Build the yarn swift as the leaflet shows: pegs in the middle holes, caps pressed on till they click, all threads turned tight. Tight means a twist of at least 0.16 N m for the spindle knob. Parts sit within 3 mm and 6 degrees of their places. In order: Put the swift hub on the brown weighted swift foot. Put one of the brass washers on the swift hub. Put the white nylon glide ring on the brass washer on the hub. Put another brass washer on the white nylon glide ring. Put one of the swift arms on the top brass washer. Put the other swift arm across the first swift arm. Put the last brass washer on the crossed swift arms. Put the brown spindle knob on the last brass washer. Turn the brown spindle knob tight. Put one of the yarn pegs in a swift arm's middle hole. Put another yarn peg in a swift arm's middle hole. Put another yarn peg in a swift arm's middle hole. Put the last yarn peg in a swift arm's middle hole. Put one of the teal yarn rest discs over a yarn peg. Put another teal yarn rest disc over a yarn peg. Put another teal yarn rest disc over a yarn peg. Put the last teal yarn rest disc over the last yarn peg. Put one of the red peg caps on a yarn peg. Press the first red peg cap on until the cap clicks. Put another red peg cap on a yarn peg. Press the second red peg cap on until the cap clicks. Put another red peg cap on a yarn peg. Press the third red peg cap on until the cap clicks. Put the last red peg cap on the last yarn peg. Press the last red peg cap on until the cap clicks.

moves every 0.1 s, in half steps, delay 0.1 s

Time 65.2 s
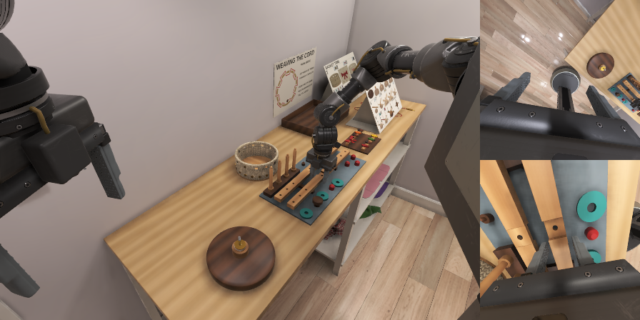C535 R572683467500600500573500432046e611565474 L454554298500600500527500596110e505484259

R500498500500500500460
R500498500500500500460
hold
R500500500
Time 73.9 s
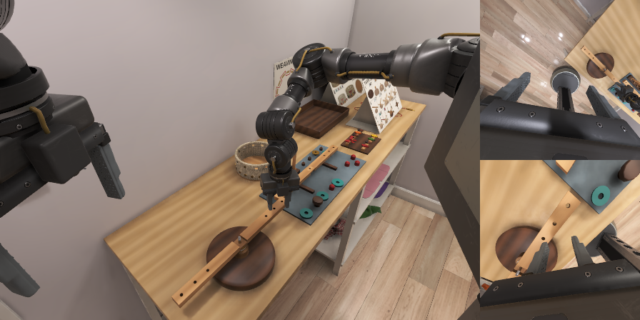C535 R524658408500600500598500521044e551558453 L454554298500600500527500596110e505484259

R540506551500460500500
R538508553500460500500
R536508553500460500500
R534506553500460500500
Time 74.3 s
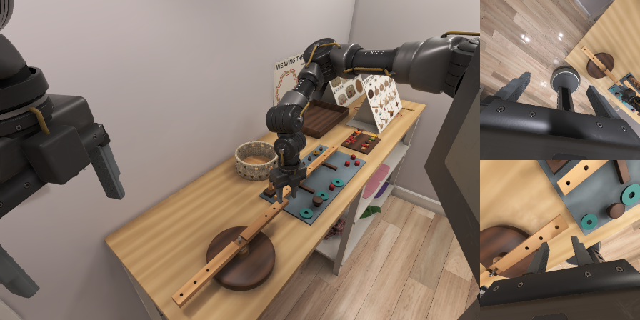C535 R532659419500600500588500548044e561558460 L454554298500600500527500596110e505484259

R532506552500460500500
R530506550500462500500
R520504532500476500500
hold
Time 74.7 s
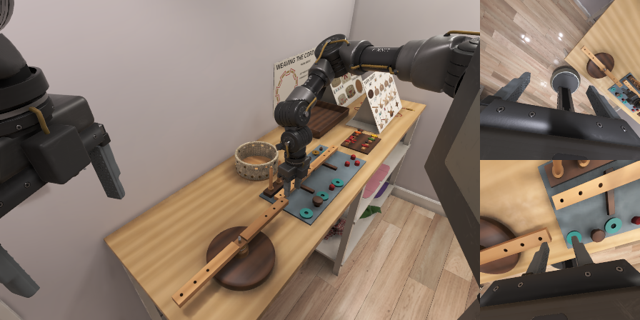C535 R537661428500600500573500568044e571557466 L454554298500600500527500596110e505484259

hold
hold
hold
hold
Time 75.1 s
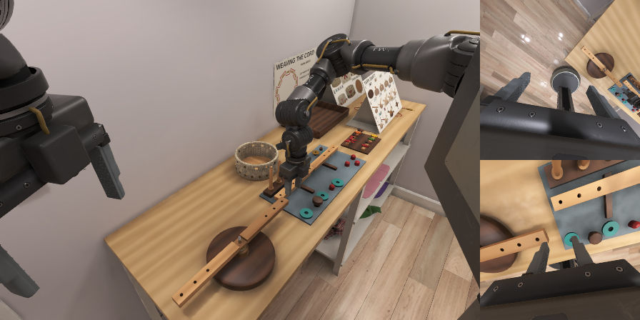C535 R537660428500600500573500568044e571557466 L454554298500600500527500596110e505484259

R512502523500484500500
R525506544500468500500e537488519
R532508554500460500500
R530508552500460500500
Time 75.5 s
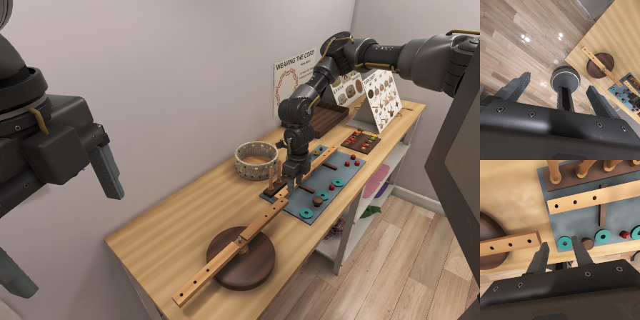C535 R541661435500600500560500580044e576555469 L454554298500600500527500596110e505483259

R530508552500460500500
R530506552500458500500
R528506552500458500500
R530506552500460500500
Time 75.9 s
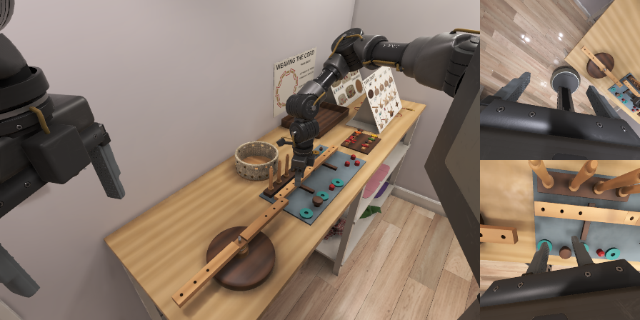C535 R547663446500600500534500594044e586554472 L454554298500600500527500596110e505483259

R530508552500460500500
R530506554500460500500e553504512
R530506552500460500500e549504510
R532506552500460500500e540498507
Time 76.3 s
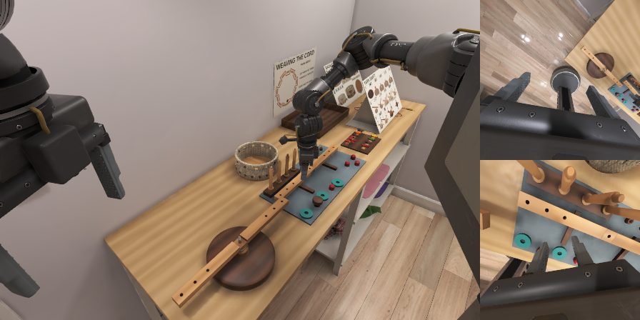C535 R553664457500600500506500600044e596555475 L454554298500600500527500596110e505484259

R528506552500460500500
R528506552500460500500
R530508552500460500500e538506503
R530508552500460500500e538506503
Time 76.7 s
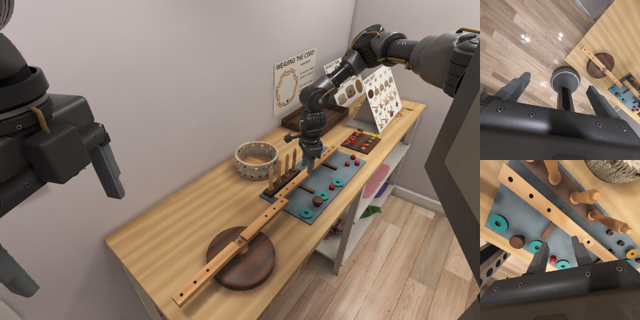C535 R559666468500600500477500597044e603554476 L454554298500600500527500596110e504483259

R532508554500460500500
R528506552500460500500
R530506552500460500500
R530506550500460500500
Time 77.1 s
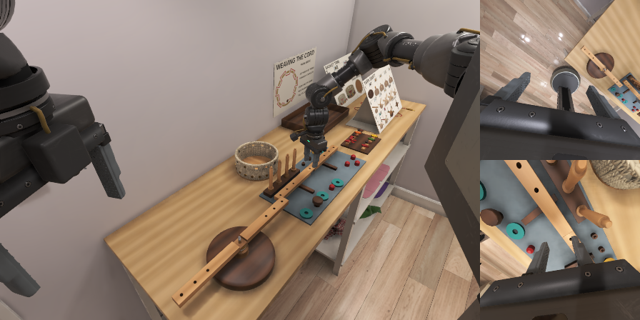C535 R565667479500600500451500587044e609554476 L454554298500600500527500596110e505483259

R528506550502460500500
R527506548502462500500
R523506538500470500500
R516504527500480500500
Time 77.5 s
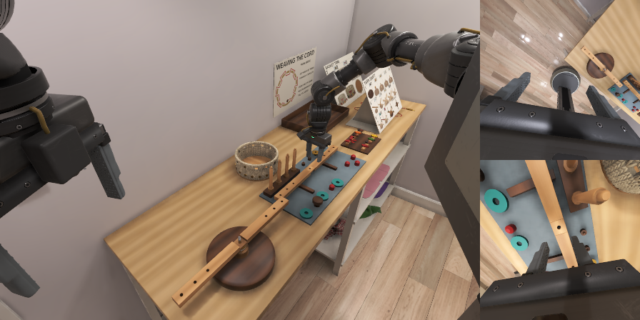C535 R571669488500600500430500571044e612554476 L454554298500600500527500596110e505483259

R507500515500490500500
hold
hold
R500500498
hold
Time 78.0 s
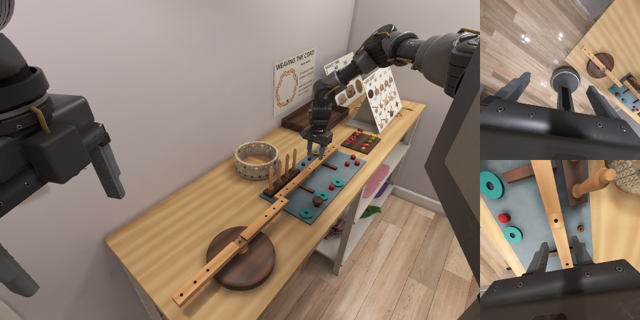C535 R572669490500600500427500568044e612554476 L454554298500600500527500596110e505483259

hold
R500522498
R500542498
R500556498
R498554498
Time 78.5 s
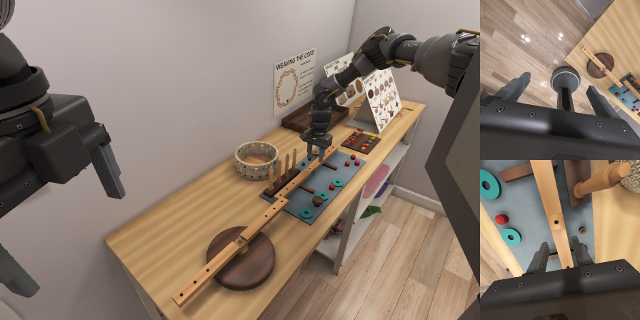C535 R572675490500600500427500568044e608558476 L454554298500600500527500596110e505483259

R500544498
R502528500
R502512500
hold
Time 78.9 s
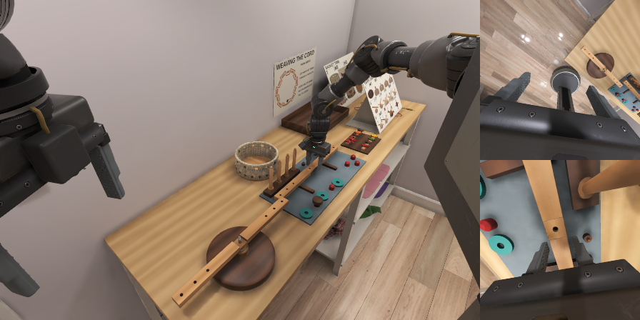C535 R572683490500600500427500568044e604562475 L454554298500600500527500596110e505483259

hold
hold
R498500500500500500460
R500500500500500500460
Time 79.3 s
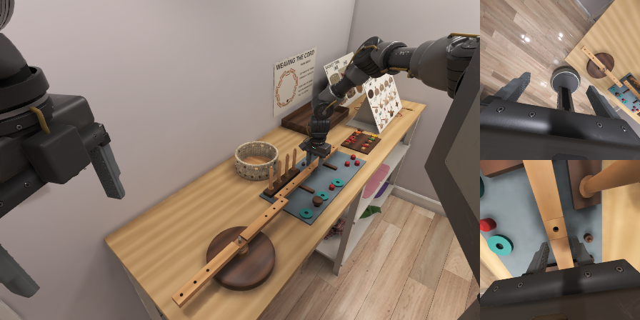C535 R572683490500600500427500568044e605562475 L454554298500600500527500596110e505483259

R500500500500500500460
R500498500500500500460
R500498500500500500468
hold
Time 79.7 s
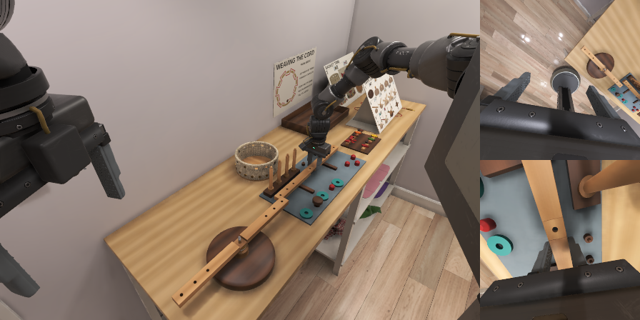C535 R572683490500600500427500568031e604562475 L454554298500600500527500596110e505484259

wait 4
R500498498
hold
hold
hold
R500478500
R498458498
R495434486500504500500
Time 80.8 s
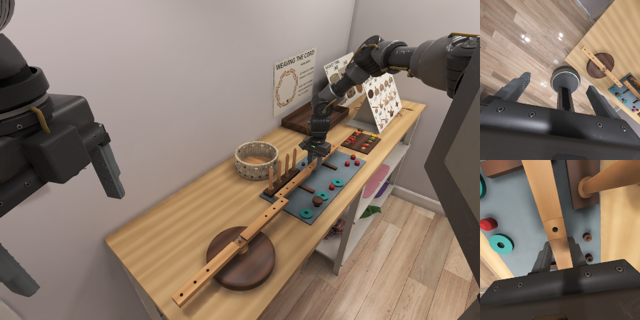C535 R572679490500600500427500568031e607559475 L454554298500600500527500596110e505483259

R490422471500510500500
R480424444500518502500
R470440420498526500500
R463462403498530500500
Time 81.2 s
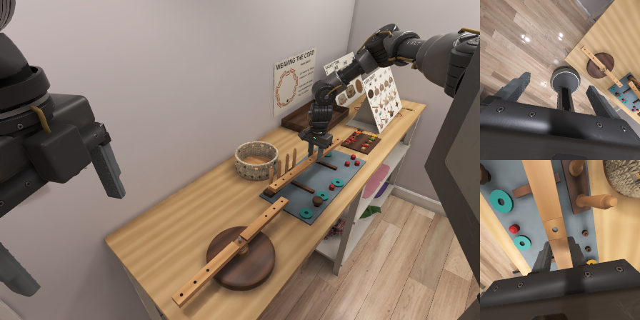C535 R568665480500600501436499577031e613553476 L455554298500600500527500596110e505484259

R457480397498532500500
R453490394498534500500
R451492396500534500500
R451490398500534500500
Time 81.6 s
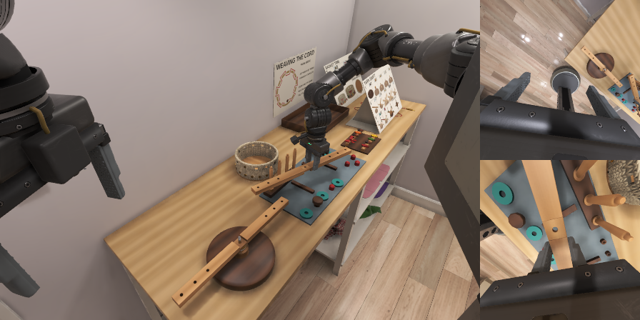C535 R559662458500600501456500590031e604555476 L454554298500600500527500596110e505483259

R449490398498534500500e421510488
R443490400498534502500e409508481
R441490401500534502500
R439490405500534500500
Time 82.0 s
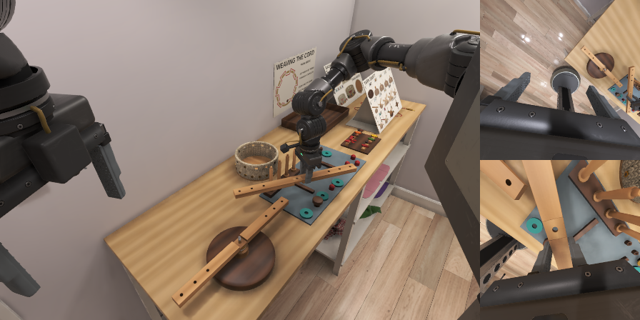C535 R548660438500600500480500598031e586557472 L454554298500600500527500596110e505484259

R437490405498534500500
R437490405498534500500
R434490409500534500500
R430490411500534502500
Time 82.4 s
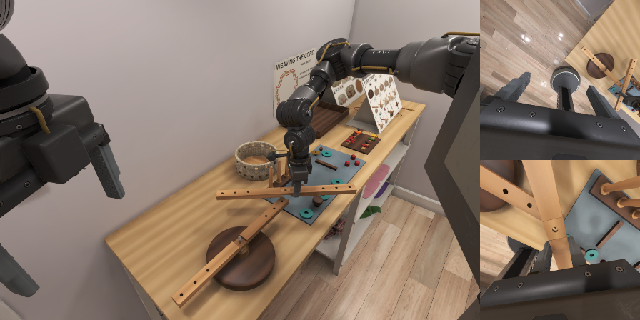C535 R535658419501600500505500600031e566560463 L454554298500600500527500596110e505484259

R428490411500534502500e405504433
R428490413500534502500
R424490414500534502500
R426490416500534500500
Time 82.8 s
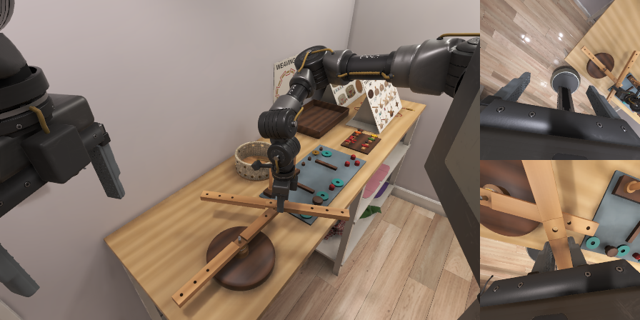C535 R520656401500600500530500595031e547562448 L454554298500600500527500596110e504483259

R424490416500534500500e422492414
R420490418500534502500e426484410
R419490422500532502500e436488411
R421490426500532502500e446494414
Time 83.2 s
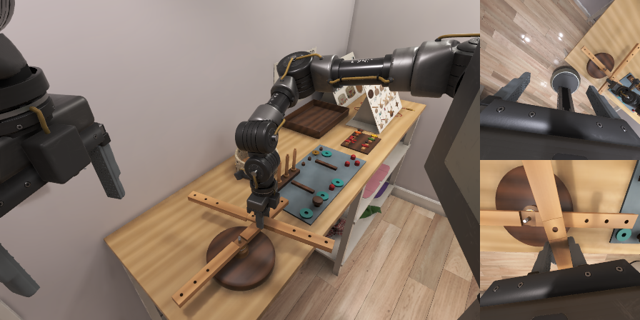C535 R504655384501600500552500585031e533560431 L454554298500600500527500596110e505483259

R427490431500530502500
R440492446500524502500
R459494463500516502500
R479496482
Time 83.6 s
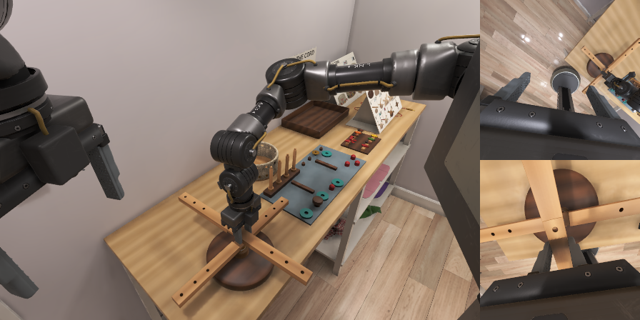C535 R492654372500600499567500575031e526560416 L454554298500600500527500596110e505484259

hold
hold
R502498500502502500500
hold
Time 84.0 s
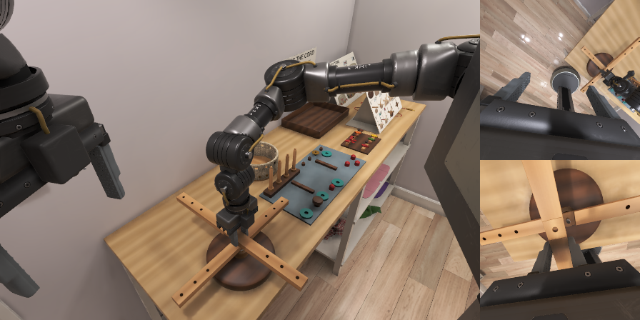C535 R491653372500600500568500574031e525560415 L454554298500600500527500596110e505484259

hold
hold
R512512507
R521526516
